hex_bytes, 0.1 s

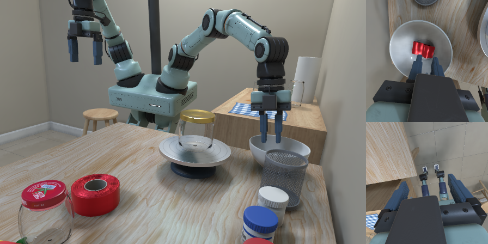R -327 70 882, 0 100 0, -91 0 41, 94. L 247 219 622, 11 98 -17, -90 17 41, 24. Camera 1050, 2 29 96, 100 -6 0

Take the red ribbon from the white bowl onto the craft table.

8008008008008008000007F4803865800800800BE3
